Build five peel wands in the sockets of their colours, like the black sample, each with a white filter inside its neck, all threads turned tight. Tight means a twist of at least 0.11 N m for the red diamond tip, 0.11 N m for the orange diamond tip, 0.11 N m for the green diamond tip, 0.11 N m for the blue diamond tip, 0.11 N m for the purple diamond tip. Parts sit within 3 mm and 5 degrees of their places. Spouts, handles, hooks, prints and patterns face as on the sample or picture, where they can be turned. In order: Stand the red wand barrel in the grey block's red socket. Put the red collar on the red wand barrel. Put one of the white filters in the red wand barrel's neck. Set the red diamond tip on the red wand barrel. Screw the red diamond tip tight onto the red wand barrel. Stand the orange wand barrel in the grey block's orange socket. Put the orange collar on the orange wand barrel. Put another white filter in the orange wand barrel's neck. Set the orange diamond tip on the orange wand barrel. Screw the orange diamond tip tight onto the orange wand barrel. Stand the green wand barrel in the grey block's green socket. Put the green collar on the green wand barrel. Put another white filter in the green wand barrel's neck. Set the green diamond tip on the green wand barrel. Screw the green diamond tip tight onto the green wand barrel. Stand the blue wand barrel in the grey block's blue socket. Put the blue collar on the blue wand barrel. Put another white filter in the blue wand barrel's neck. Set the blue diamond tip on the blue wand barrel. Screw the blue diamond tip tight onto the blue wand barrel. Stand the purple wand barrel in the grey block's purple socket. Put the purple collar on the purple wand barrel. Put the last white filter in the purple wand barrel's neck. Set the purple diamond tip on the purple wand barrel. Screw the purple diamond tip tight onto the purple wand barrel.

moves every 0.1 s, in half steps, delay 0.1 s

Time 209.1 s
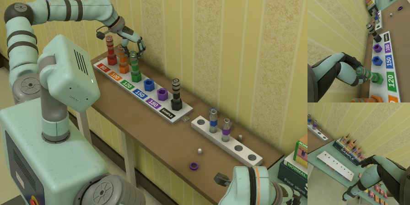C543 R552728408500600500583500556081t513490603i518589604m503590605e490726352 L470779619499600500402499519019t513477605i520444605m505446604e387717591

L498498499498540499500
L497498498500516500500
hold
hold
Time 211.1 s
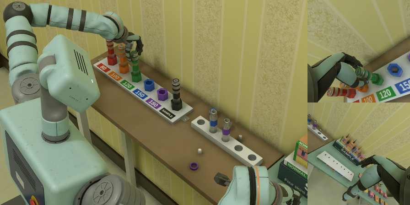C543 R552728408500600500583500556081t513490603i518589604m503590605e491726352 L471779618500600499450499413032t513483605i520439606m505439605e387715590

L499498502502394501500e595484504
L497496500502410501500
L497496500500430503500e572478492
L496496499500458503500
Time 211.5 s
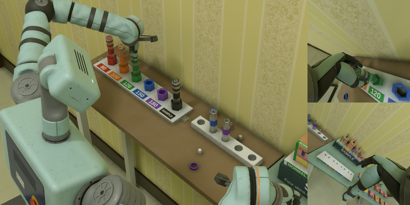C543 R552728408500600500583500556081t513490603i518589604m503590605e491726352 L471779619501600500523500403032t513483605i520439606m505439605e404711591

hold
hold
L497498500
Lt500497500i500502500
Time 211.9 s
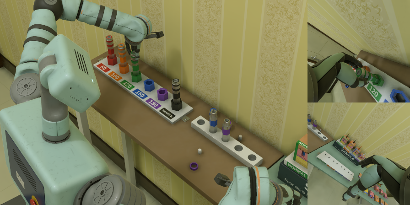C543 R552728407500600500583500556081t513490603i518589604m503590605e490726351 L471779619500600500541500409032t513483605i520439606m505439605e410709590

Lt500494500i500506500m500506501
L498498499500504500500t500494500m500510501
L498498499500508500500t500494500i500506500m500507500
L497498500500512500500t500501500i500506500m500506500
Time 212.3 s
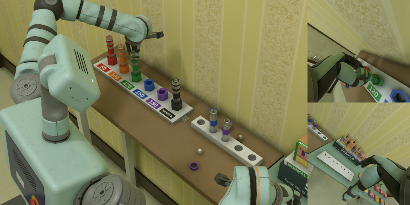C543 R552728407500600500583500556081t513490603i518589604m503590605e490726351 L471779619500600500539500408024t513479605i520443606m505443606e410709590

L497498500500526500500t500495499i499502500m500501499
L497498500500544500500t500490498i499502499m500502498
L497498500498564499500t500488497
L497498500498584499500i500502499m500503499
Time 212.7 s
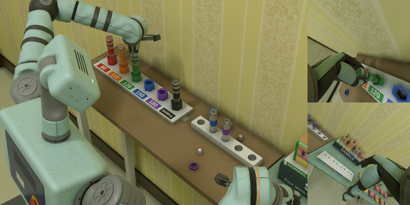C543 R552728407500600500583500556081t513490603i518589604m503590605e490726351 L471779619500600500520500402021t513479605i520446606m505445606e405710591

L496498499500596500500i500504499m500504499
L494498501500598500500i499505498m500505498
L497498500498598499500t500491498m500506498
L497498500500598497500
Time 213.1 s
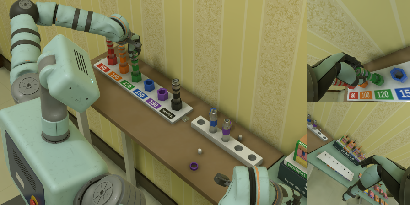C543 R552728407500600500583500556081t513490603i518589604m503590605e490726351 L471779618499600500454500411020t513477604i520445605m505444605e388714591

L497498500500596497500m500505498
L499496502498594499500
L499496502498594499500
L499496502500596497500
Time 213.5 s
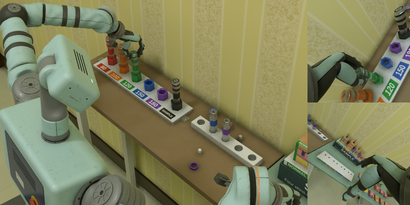C543 R552728407500600500583500556081t513490603i518589604m503590605e490726352 L471779618499600500407499464020t514478604i520445605m505445605e382716589

L499496502500596497500e539516515
L500496500497598498500t499490497
L501496498498598499500e567542524
L502494497498594499500e567574521
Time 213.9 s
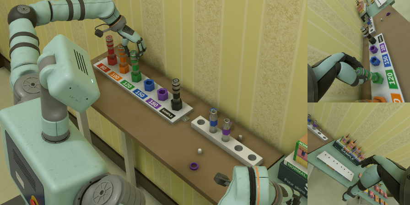C543 R552728408500600500583500556081t513490603i518589604m503590605e490726352 L470779619499600501403499526020t514478604i520445605m505445605e389720592

L500496497498582499500e565586517
L496500499500564500500
L496500499499544502500
L497496498499522502500
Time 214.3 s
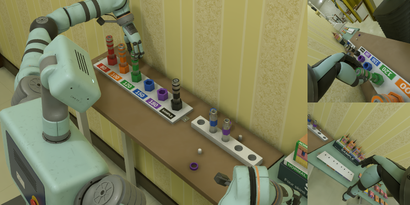C543 R552728408500600500583500556081t513490603i518589604m503590605e491726352 L471779619501600500439500579020t514478604i520445605m505445605e402735596

hold
Lt498493498i500503499m500503499
Li500503500
hold
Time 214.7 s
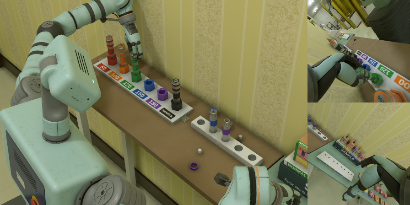C543 R552728408500600500583500556081t513490603i518589604m503590605e491726352 L471779619500600500451500587020t513478604i520445605m505445605e405738596

hold
L500496497
hold
hold
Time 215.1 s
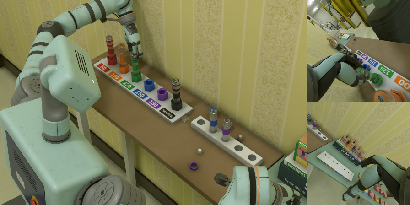C543 R552728408500600500583500556081t513490603i518589604m503590605e491726352 L471779619500600500451500587020t512478604i520445605m505444605e406738596

L498496499
hold
Lt499495499i500502499m500503499
L498496499500498500500t500498500i500501500m500501500
L498496499500496500500t500501500i500499500m500499500
L497496498501492498500t500501500
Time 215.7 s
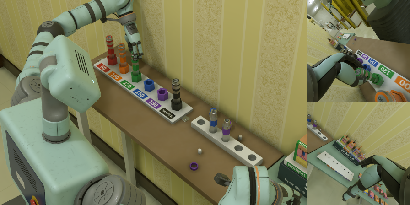C543 R552728408500600500583500556081t513490603i518589604m503590605e491726352 L471779619500600499450500587021t512478604i521444605m505444605e406738596

L497496498501486498500t500502500i500498500m500498500
L497496498500466500500t500502500i500497500m500497500
L498496499500444500500t500504500i500496500m500496500
L498496499500426500500t500502500i500496500
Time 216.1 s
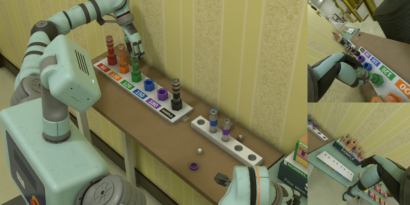C543 R552728408500600500583500556081t513490603i518589604m503590605e491726352 L471779618500600500434500575026t512480604i521442606m505441605e401738596

L496496499500412500500
L496498499500406500500t500501500m500499500
L498498499501404498500
L500496497501404498500t501501500i499500500
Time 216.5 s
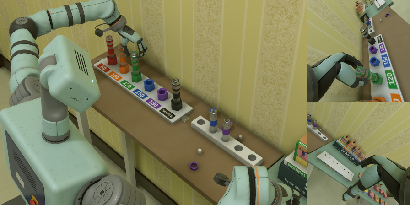C543 R552728408500600500583500556081t513490603i518589604m503590605e491726352 L471779619499600500402499518031t512482604i521438606m505439605e385732593

L500496497500406497500
L500498497500406497500
L498498499500404500500
L499496502500404500500
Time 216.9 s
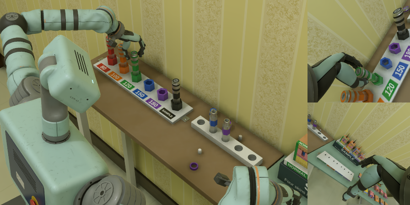C543 R552728407500600500583500556081t513490603i518589604m503590605e491726352 L471779618499600500414499449032t513483604i520438606m505439605e379725591

L499496502501404498500
L499496502502402501500
L500496500502402501500
L500498500502404501500
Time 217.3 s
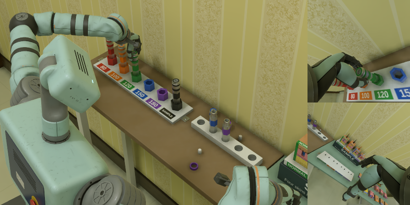C543 R552728408500600500583500556081t513490603i518589604m503590605e491726352 L471779618500600499470499405032t513483604i520438606m505439605e386727593

L498498499502406501500e586500510
L497496500500422503500
L497494500500442503500
L498496499500468503500
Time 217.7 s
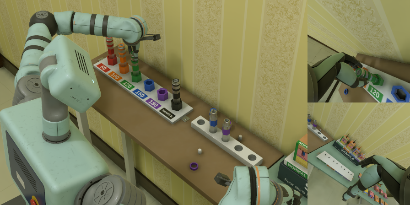C543 R552728408500600500583500556081t513490603i518589604m503590605e491726352 L471779619501600500531500405032t513483604i520438606m505439605e402728595

L498496499502488501500
L496498499500498500500
hold
hold
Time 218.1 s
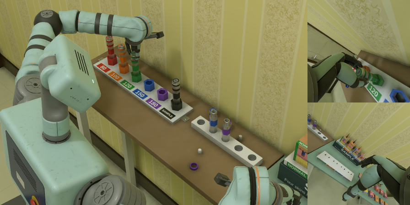C543 R552728407500600500583500556081t513490603i518589604m503590605e490726352 L471779618500600500540500409032t513483604i520438606m505439605e406727595

hold
hold
L498498499
L497500500
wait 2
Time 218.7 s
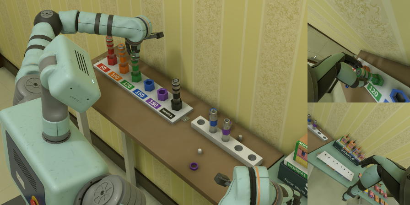C543 R552728407500600500583500556081t513490603i518589604m503590605e491726352 L471779619500600500540500408032t513483604i520438606m505439605e406727595

hold
L498496499500502500500t500495500i500506500m500505500
L498496499500506500500t500490500
L498498499500510500500t500490500i500506500m500505500
L498498499500514500500t500496500i500506500m500506500
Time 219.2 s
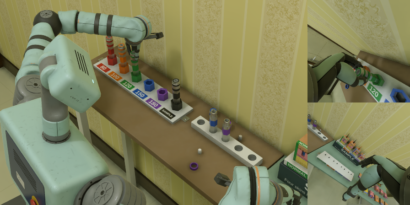C543 R552728407500600500583500556081t513490603i518589604m503590605e491726352 L471779619500600500538500408025t513479604i520442606m505442606e405727595

L497498500500530500500t500499499i500503499m500502499
L497498500500550500500t500495498i500504498m500504498
L496498499498572499500t500488497i499504498m500504498
L496498499498588499500t500488497
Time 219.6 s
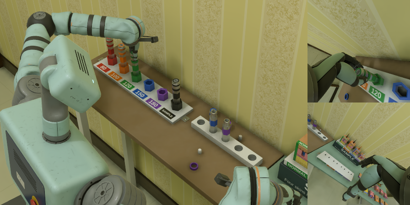C543 R552728407500600500583500556081t513490603i518589604m503590605e491726352 L471779618499600500509500400021t513479604i520445605m505444605e400728595

L497498500500596497500i499504499
L497498500500598497500
L497498500500598500500i500505499
L497498500500596500500
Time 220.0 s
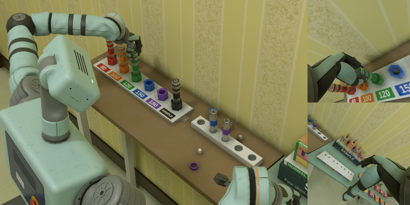C543 R552728407500600500583500556081t513490603i518589604m503590605e491726352 L471779618499600500441499419020t514477604i520445605m505444605e384727593

L499498502498596499500
L498498503498596499500
L498496503500596497500
L499496502497598498500
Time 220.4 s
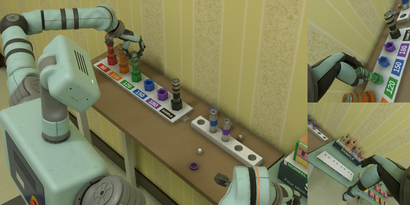C543 R552728407500600500583500556081t513490603i518589604m503590605e491726352 L471779618499600501405499470020t514477604i520445605m505444605e379726591

L498498499497598498500
L498498499498598499500
L498496499500598500500e578536516
L500496497500594500500
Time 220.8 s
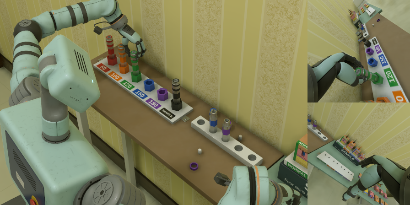C543 R552728408500600500583500556081t513490603i518589604m503590605e491726352 L471779619500600500413500550020t514477604i520445605m505444605e388735594

L500496497500576500500
L500496497499556502500
L498496499499530502500
L498496499500510500500
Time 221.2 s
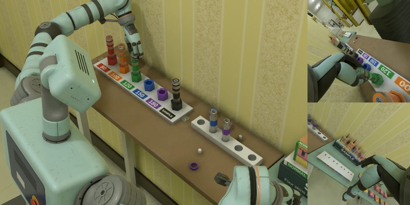C543 R552728408500600500583500556081t513490603i518589604m503590605e491726352 L471779619500600499449501586020t513477604i520445605m505444605e403739596

hold
hold
hold
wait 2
L497496498
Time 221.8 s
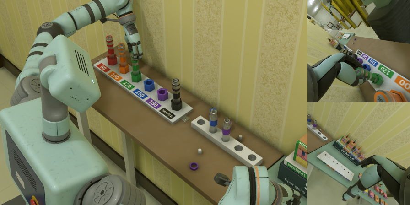C543 R552728408500600500583500556081t513490603i518589604m503590605e491726352 L471779619500600500450501587020t513477604i520445605m505444605e405739596

hold
hold
hold
L498496499502498501500t500495499i499503499m500503499
L498496499502496501500t501500500i500501500m500501500
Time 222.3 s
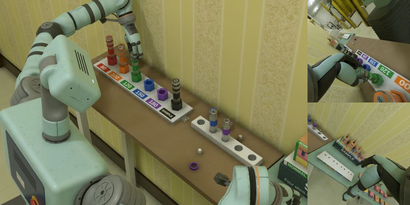C543 R552728408500600500583500556081t513490603i518589604m503590605e491726352 L471779619500600500450501587020t513477604i520445605m505444605e405739596

L497496498500492500500t500501500i500499500m500499500
L497496498500484500500t500501500i500498500m500498500
L498496499500464500500t500502500i500497500m500497500
L498496499500444500500t500502500i500497500m500497500
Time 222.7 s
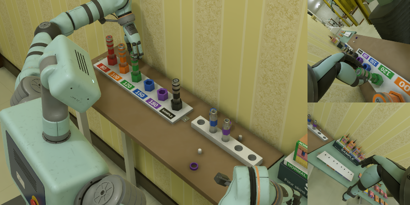C543 R552728408500600500583500556081t513490603i518589604m503590605e491726352 L471779619500600500444500583023t513479604i520443605m505442606e403739596

L497498498500424500500t500503500i500497500m500497500
L497498498500412500500i500497500
L498496499501406498500e429452484
L498496499501404498500
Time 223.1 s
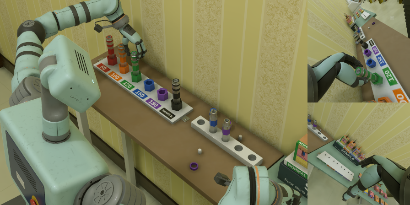C543 R552728408500600500583500556081t513490603i518589604m503590605e491726352 L471779619499600500413499550028t513481604i520440605m505439606e388735594

L498496499500404497500t499501500
L500498497500406497500
L500498497500406500500
L498496499500406500500
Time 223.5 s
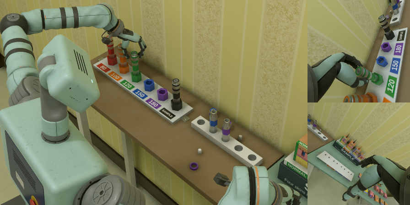C543 R552728407500600500583500556081t513490603i518589604m503590605e491726352 L470779618499600500402499481031t513482604i520439605m505439606e379725591

L499496502501404498500
L499496502501404498500
L499496502503404500500
L499496502502404501500
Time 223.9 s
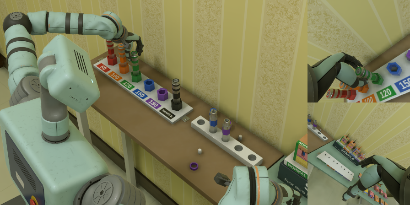C543 R552728408500600500583500556081t513490603i518589604m503590605e491726352 L471779618500600499446500416031t513483604i520439605m505439606e383726592

L500496500502404501500
L498498499500408503500
L498498499500424503500
L498496499500444503500
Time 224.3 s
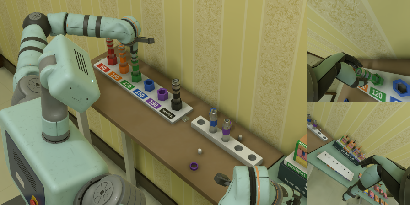C543 R552728408500600500583500556081t513490603i518589604m503590605e491726352 L471779619501600500514500401031t513483604i520439605m505439606e398729595

L497496498500470500500
L496496499500490500500
hold
hold
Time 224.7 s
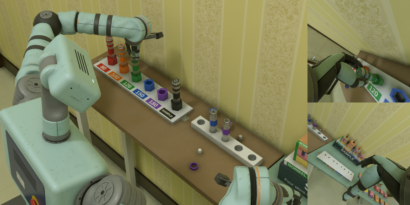C543 R552728407500600500583500556081t513490603i518589604m503590605e490726352 L471779618500600500539500408031t513483604i520439605m505439606e405728595

hold
hold
L498500499
hold
hold
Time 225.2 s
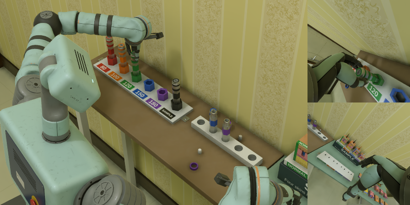C543 R552728407500600500583500556081t513490603i518589604m503590605e490726352 L471779618500600500539500408031t513483604i520439605m505439606e405728595

hold
L497498500500502500500t500495500i500506500m500506500
L498498499500506500500i500510500
L498498499500510500500t500495500i500505500m500506500
L497496500500516500500t500498500i499506500m500506500
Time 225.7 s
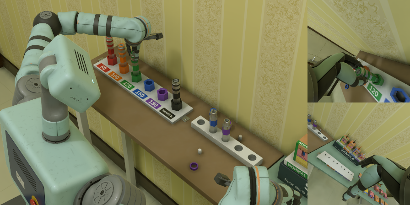C543 R552728407500600500583500556081t513490603i518589604m503590605e490726352 L471779618500600500536500407023t513480605i521444606m505444606e405728595

L497496500500530500500t500497499i499502499m500501499
L497498500500548500500t501493498i499504498m500502498
L498498499498570499500t501488497i499505498m500503498
L497498500500588497500
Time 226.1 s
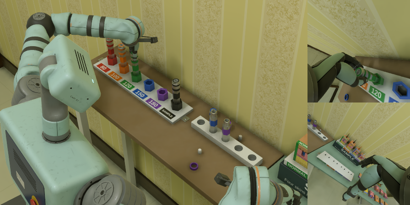C543 R552728408500600500583500556081t513490603i518589604m503590605e490726352 L471779618499600500508500400021t513479604i520445605m505445605e399729595

L497496500500594497500i499506499m500504499
L496496499500596500500e438478483
L498498499500596500500t500490498
L498498499498596499500
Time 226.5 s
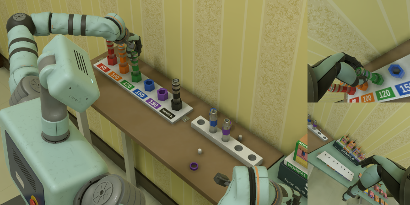C543 R552728407500600500583500556081t513490603i518589604m503590605e490726351 L471779618499600500441499419020t513478604i520444606m505445605e384727593

L497498500498596499500
L496496502500596497500
L499496502497596498500
L500498500498596499500
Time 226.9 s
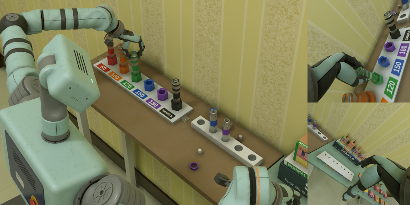C543 R552728407500600500583500556081t513490603i518589604m503590605e490726351 L471779618499600501405499470020t513478604i520445606m505445605e379726591

L498498499498596499500
L498496499498596499500
L498496499498596499500
L498498499500592500500
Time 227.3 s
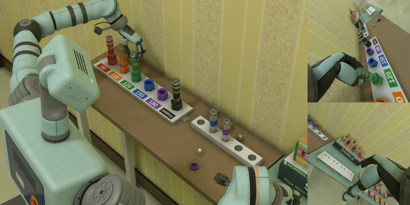C543 R552728408500600500583500556081t513490603i518589604m503590605e490726351 L471779619500600500409500541020t513478604i520445606m505445605e388734594

L498498499502576501500
L498496499502556501500t499490497
L498496499502530501500
hold
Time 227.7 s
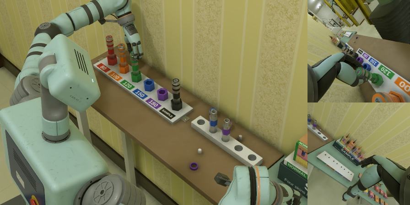C543 R552728408500600500583500556081t513490603i518589604m503590605e490726351 L471779619500600499448501585020t513478604i520445606m505445605e403740596

hold
L497496498500500500500
hold
L498496499500498500500t500495499i500503499m500502499
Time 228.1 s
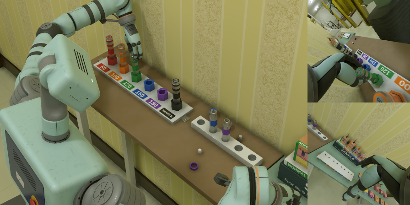C543 R552728408500600500583500556081t513490603i518589604m503590605e490726351 L471779618500600500449501586020t512478604i520445606m505445605e405740596

L498496499500496500500t500499500i500499500m500501500
L498496499500494500500t500501500m500499500
L497496498500490500500t500502500i500498500m500498500
L497498498500476500500t500502500i500498500m500497500
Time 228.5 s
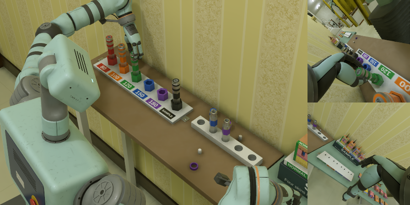C543 R552728408500600500583500556081t513490603i518589604m503590605e490726351 L471779618500600499447501585022t513479604i520443606m505444605e404740596

L497498500500454500500t500503500i500497500m500497500e454486498
L497496500500430500500t500503500i500496500m500496500
L496496499502408501500t500502500
L497496498500394500500i500497500
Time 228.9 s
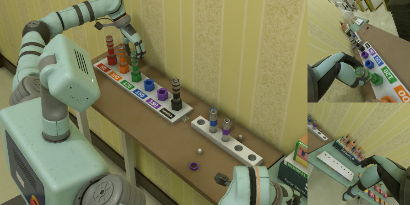C543 R552728408500600500583500556081t513490603i518589604m503590605e490726351 L471779619499600500416499555030t512482604i520440606m505440605e394737595

L498496499501392498500i500499500m500499500
L498498499501392498500
L500498497501394498500
L501496496501396498500
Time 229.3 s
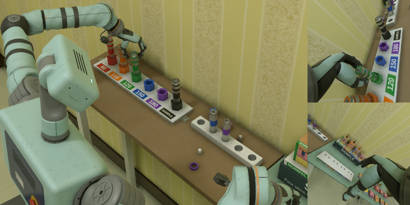C543 R552728407500600500583500556081t513490603i518589604m503590605e490726351 L470780619499600500401499487032t512483604i520438606m505439605e380727591

L500496497500394500500
L499496502501390498500
L500496503501390498500
L500496500503390500500
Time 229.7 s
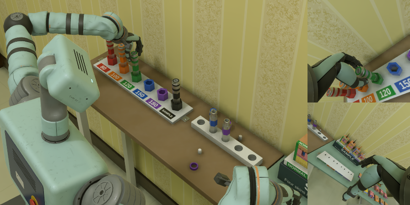C543 R552728408500600500583500556081t513490603i518589604m503590605e490726352 L470780618500600499449499414032t512483604i520438606m505439605e383726592

L498498499502390501500e588510517
L498496499502400501500
L500494500502424504500
L498496499500450503500
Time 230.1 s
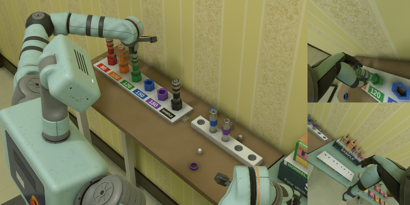C543 R552728408500600500583500556081t513490603i518589604m503590605e491726352 L471779618501600500523500403032t512483604i520438606m505439605e399728595

L496496499502476501500
hold
hold
hold
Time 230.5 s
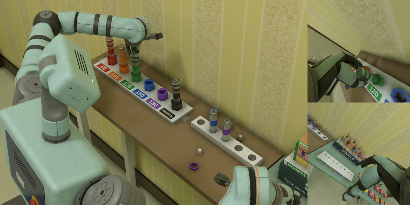C543 R552728407500600500583500556081t513490603i518589604m503590605e490726351 L471779618500600501538501408032t512483604i520438606m505439605e405728595

L500500500499502502500t500495500i500506500m500505500
L500500500497506500500t500490500
L498498499498510499500t500495500i500507500m500505500
L497496498501516498500t500501500i500507500m500506500
